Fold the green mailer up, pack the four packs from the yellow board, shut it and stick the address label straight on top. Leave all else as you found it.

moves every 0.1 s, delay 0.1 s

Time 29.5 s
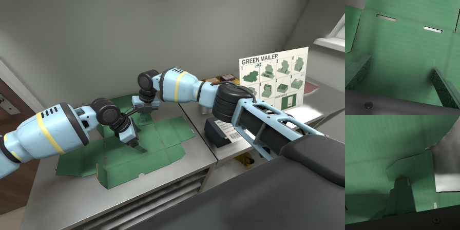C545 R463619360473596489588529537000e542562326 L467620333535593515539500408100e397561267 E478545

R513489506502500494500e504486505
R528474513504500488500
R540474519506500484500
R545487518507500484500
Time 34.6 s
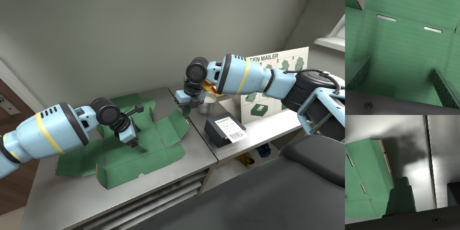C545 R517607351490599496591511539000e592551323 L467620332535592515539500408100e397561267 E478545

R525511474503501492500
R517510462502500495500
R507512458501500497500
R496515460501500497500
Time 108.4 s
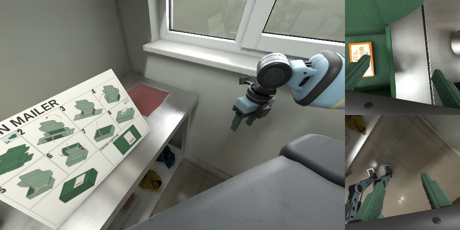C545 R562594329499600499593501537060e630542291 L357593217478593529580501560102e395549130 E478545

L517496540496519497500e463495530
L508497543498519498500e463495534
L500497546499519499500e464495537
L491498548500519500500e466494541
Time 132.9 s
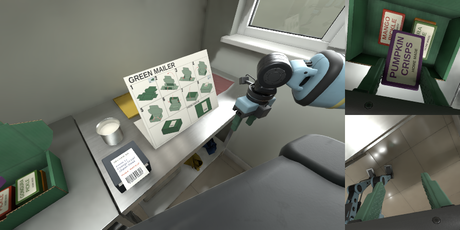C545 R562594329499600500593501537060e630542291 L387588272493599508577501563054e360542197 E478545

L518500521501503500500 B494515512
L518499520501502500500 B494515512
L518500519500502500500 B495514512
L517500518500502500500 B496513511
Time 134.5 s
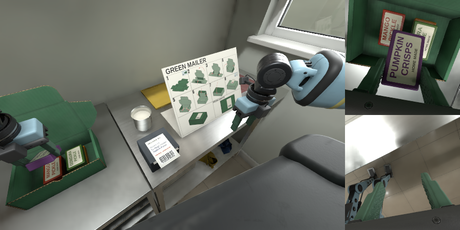C545 R563594329499600499593501537060e630542291 L408588295494599509584500555054e366542229 E478545

L502500502e502496504 B500502501
L505500504 B499504503
L507500505 B499506504
L509500506500501500500 B499507506
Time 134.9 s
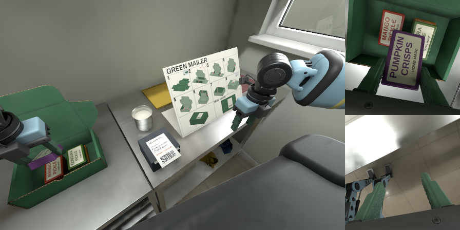C545 R562594328499600499593501537060e630542291 L410588296494599509584500555054e366541230 E478545

L511500508500502500500 B499508507
L513500510500502500500 B499510507
L515500511500502500500 B499511508
L516500511500502500500 B499512509
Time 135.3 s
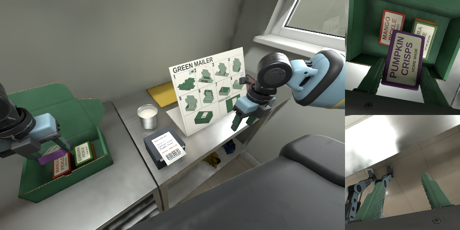C545 R562594328499600499593501537060e630542291 L414588299494599509585500553054e368541235 E478545

L517500512501502500500 B499513510
L519500513501502500500 B498514511
L520500514500502500500 B498514512
L521500514500502500500e514496520 B498515512
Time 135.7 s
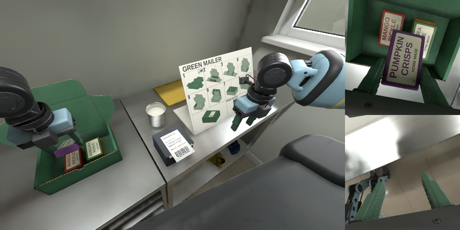C545 R563594328499600499593501537060e629542291 L423588305494599510587500550054e374541244 E478545

L522500514500503500500 B498516512
L523500514500503500500 B498516513
L523500514500502499500 B498516513
L524500515501502500500 B498516513
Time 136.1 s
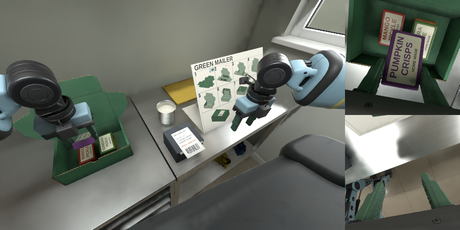C545 R563594329499600499593501537060e629542291 L433588312495599509589501546054e381541253 E478545

L524500514501503500500 B498516513
L523500514500503500500 B498516513
L523500513500503500500 B498516512
L523500512 B498516512
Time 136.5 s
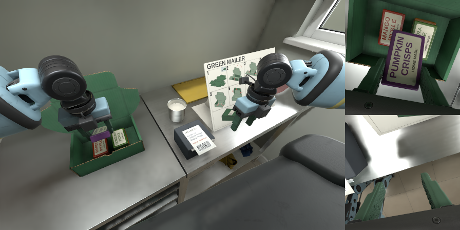C545 R562594329499600499593501537060e630542291 L442588317495599510590500543054e387541260 E478545

L522499512500502500500e518496514 B499515512
L521499511500503500500 B499514511
L520500511 B498514511
L519500510501502500500 B498513510
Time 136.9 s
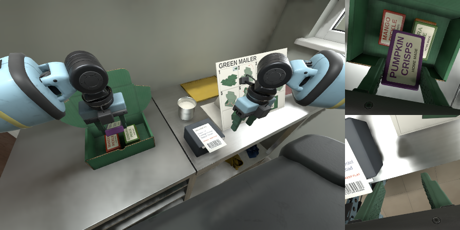C545 R563594328499600499593501537060e630542291 L452588322495599510592501540054e396540267 E478545

L517500508501502499500 B499511509
L515500507500502500500 B499510508
L514500507 B499509507
L512500506500501500500 B499508506
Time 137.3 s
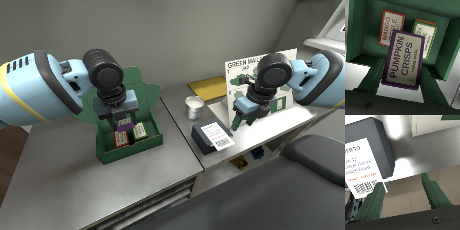C545 R563594328499600499593501537060e630542291 L459588326496599510593500538054e403540271 E478545

L509499505 B499507505
L508500503500501500500 B499505504
L505500502 B500503503
L504500502
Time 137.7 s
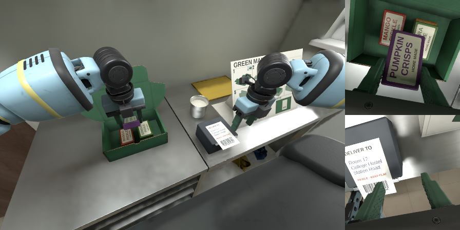C545 R563594329499600499593501537060e630542291 L464588328496599510593500536054e407540273 E478545

hold
hold
hold
hold
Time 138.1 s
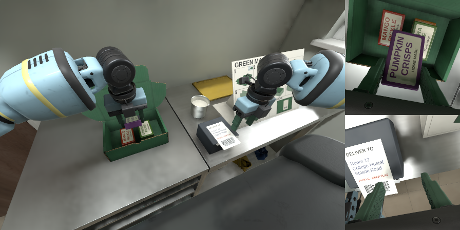C545 R562594328499600499593501537060e630542291 L465588328496599510593500536054e408540274 E478545

hold
hold
L494505503507500503500
L487510505515500506500
L484512505518501507500
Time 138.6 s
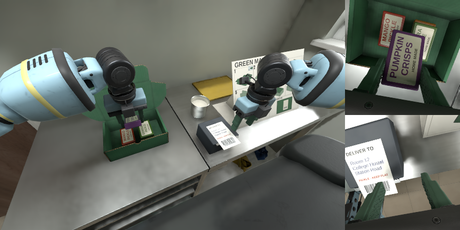C545 R563594328499600499593501537060e630542291 L464589329494599514593501536054e406540273 E478545

L484512506518501506500
L484512506518500506500
L484512506518500507500
L486513505517500507500
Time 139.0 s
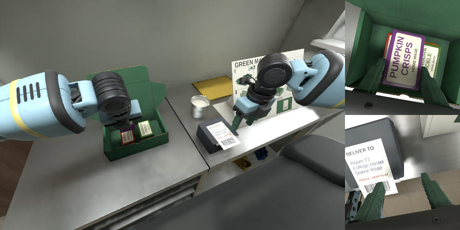C545 R563594328499600499593501537060e630542291 L457594332485590540593500536054e399542269 E478545

L488516504514500506500e493507495
L493527503509501503500e497513498
L497537501e501520500
L499535500500500500500
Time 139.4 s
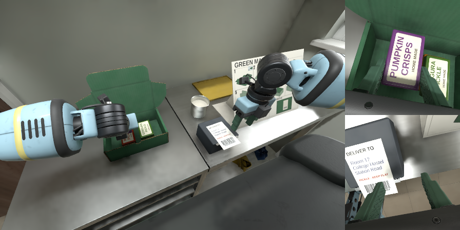C545 R563594328499600499593501537060e630542291 L452605334479579558594500535054e396549267 E478545

L500522500
L500512499
hold
hold
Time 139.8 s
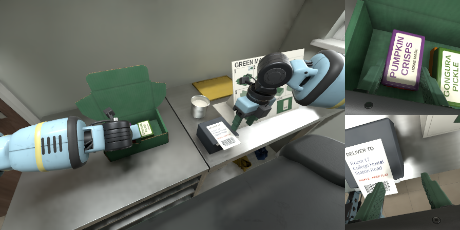C545 R563594328499600499593501537060e630542291 L452613333479579558594500535054e396553267 E478545

L500500500500500500514
L500500500500500501513
hold
L500500500500500500500
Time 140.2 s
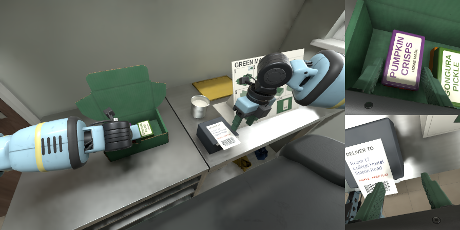C545 R563594328499600499593501537060e630542291 L452613333478579558594500535067e397553267 E478545

R498499501500499500460 L500496500
R487493506502493503460 L500477500
R476487511505487505460 L499457500500500500473e495474498
R471484513506485506463 L495456498502504499500e488473492
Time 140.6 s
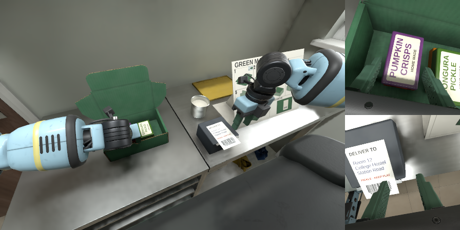C545 R560593329497600500591503541038e629542292 L451609333478579558594500535067e396551267 E478545

R470484514506484506500 L491467494503509499500
R470484514506484506500 L486479490504513498500
R470483513506484506500 L483485489506516497500
R470484513506484507500 L482490488506517497500
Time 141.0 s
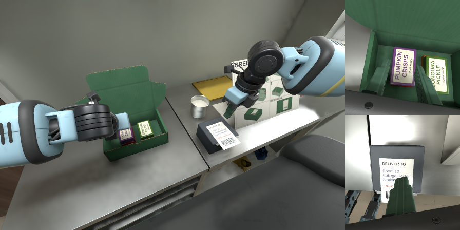C545 R548586336488599508578505562000e624539299 L448594331487576563597497524040e387542260 E478545

R471484513506485507500 L482491488506517497500
R471484513506485506500 L482491489506517497500e470499458
R470484513506484506500 L482490491507518497500e474497457
R470483513506484506500 L481489493507518497500
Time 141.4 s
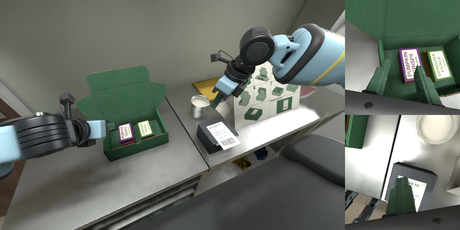C545 R533578342475596512558505581000e616536307 L439589325510569572599491494040e370542238 E478545

R471484513506484506500 L481490495506518497500
R471484512506484507500 L481490497505517497500
R471484512506485507500 L481488499506517497500
R475486511505487505500e486494510 L483489500506515497500e494487479
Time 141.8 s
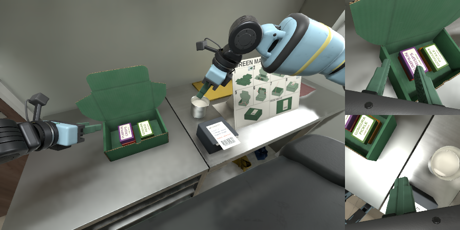C545 R520571348462592513537502593000e610535312 L431585324532562572594489467040e364540224 E478545

R479488509504489504500e488495508 L485491501505513497500
R480488508504490505500e489497507 L486491501504512498500e497501489
R480488509505489505500 L486491501504512499500e496515488
R480490509504489504500 L486493500504513498500e497524491
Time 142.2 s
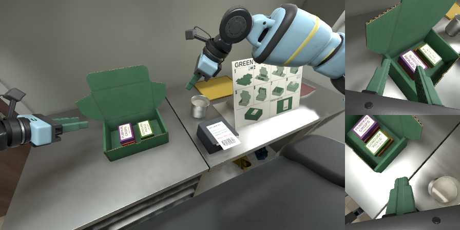C545 R512565351455589512522498598000e605533315 L425580324546555569586489451040e363538219 E478545

R478489511504489505500 L486490501505514498500e498526494
R476489513505487505500 L485492503506515498500e500526500
R474488516506485506500 L485491506507517497500
R473487519506484507500 L487491510507518497500
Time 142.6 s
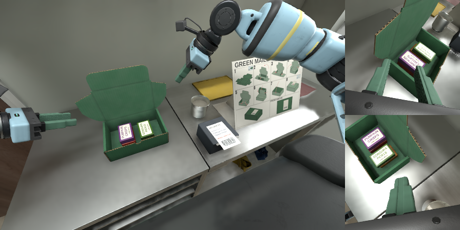C545 R501560356446584508501491600000e596533320 L417576325563548561572491432040e362550218 E478545

R473491521506484506500 L489494514507518497500
R473492523506485506500 L491497519507518497500
R474491523506485506500 L493498522506517497500
R476492523506485506500 L494499523506517497500
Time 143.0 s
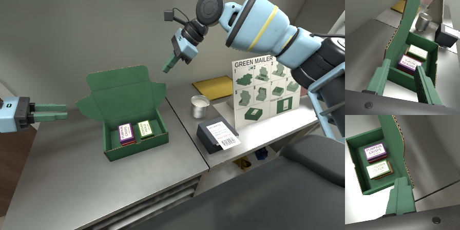C545 R489555366438578501479482596000e583535325 L412574332580539545551496414040e368557232 E478545

R478493520506487506500e469500507 L494499520506515498500
R487497511503492504500 L497500511503509499500e517505526
hold
L500502499500499500500
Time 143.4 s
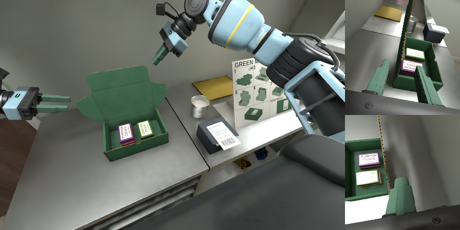C545 R482553372433574494465475590000e574535327 L411573338588534532534500406040e375559244 E478545

hold
R500500501
hold
hold
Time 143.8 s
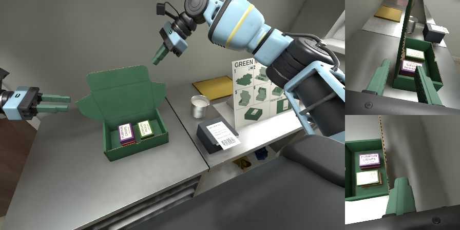C545 R482553373433574495465474590000e574535327 L411573338588534533535500406040e375559244 E478545

hold
hold
R500499500
R499499500
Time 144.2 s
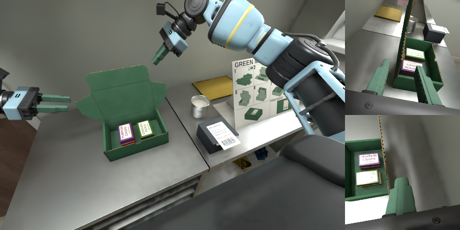C545 R482553373433574495465474590000e574535327 L411573338588534533535500407040e375559244 E478545

R499499500
hold
hold
R479500492 L515505506
R458500483 L529511511
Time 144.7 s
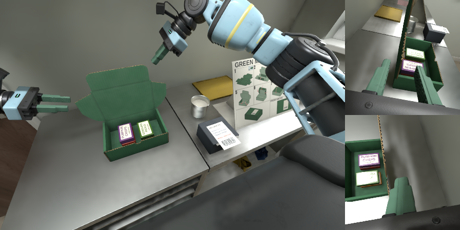C545 R482552373433574495465474590000e574535327 L411573338588534533535500407040e375559243 E478545

R449501479e469493502 L534514513
R450500480 L531513512
R451499480 L531512511
R452501480 L528511510500500500460e510504511
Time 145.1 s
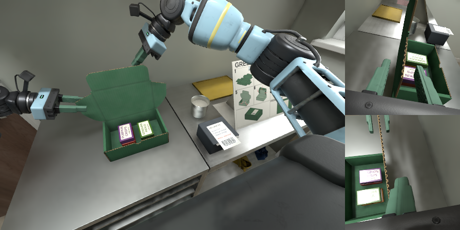C545 R462552365433574495465474590000e562533328 L424578343588534533535500406040e378563248 E478545

R451500480 L517506507
R455499479
R476501476499500499500
R500501473498500499500e511495501
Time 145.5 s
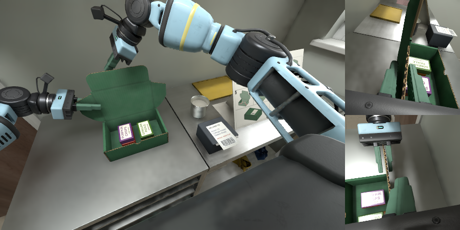C545 R440553355433574495465475590000e544532326 L431582346588534533535500406003e381564251 E478545

R512505472495500499500
R513511472493500498500 L501500500
R510520475493500497500
R509527481495499497500
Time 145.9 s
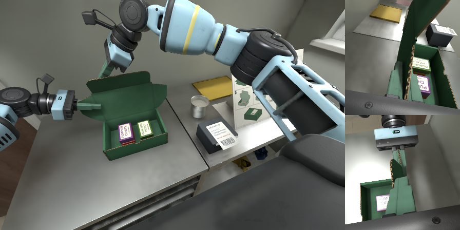C545 R443555345434575491465481592000e550532327 L432582346588534533535502406004e381564251 E478545

R511532490497499498500
R514533499e515513503
R516531508
R515527513
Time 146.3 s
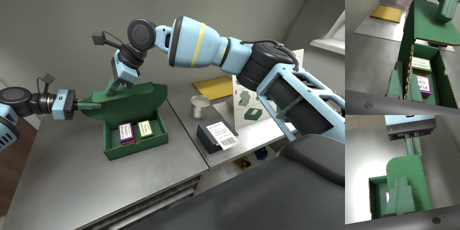C545 R447566340435575487465485592000e556537329 L432582346588534533535502406003e381564251 E478545

R511519511
R509508507
R521495506
R536484510
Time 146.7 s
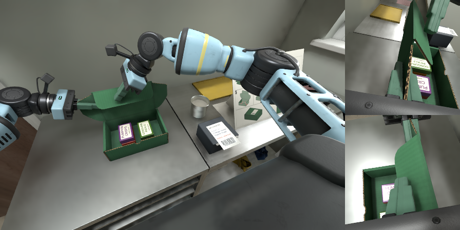C545 R452572342436575486464486592000e562540329 L432582346588534533535501406003e381564251 E478545

R543477515e533489497
R542476518
R540478519
R540482520
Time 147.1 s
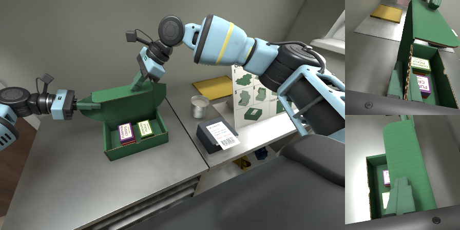C545 R467564348436576487464486592000e572537328 L431582346588534534536501407003e381564250 E478545

R542490520
R543498520499500500500e527501493 L500500500500501500527
R540507524496500500500e519504495
R534512529493500501500e507509499 L499499499499500502500
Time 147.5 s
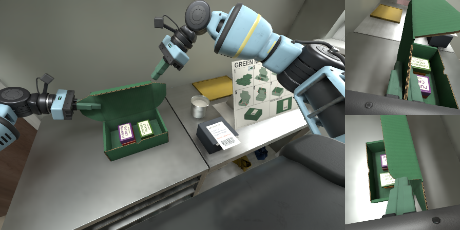C545 R485559356436576487465486592000e584538325 L431582346588534533535500406011e381564251 E478545

R528518532489500502500e496513502 L493499497497500508500
R522519531489499502540 L486497495495500514500
R508518517493499501500 L483495495493500517500
R494516502 L483496494493500518500
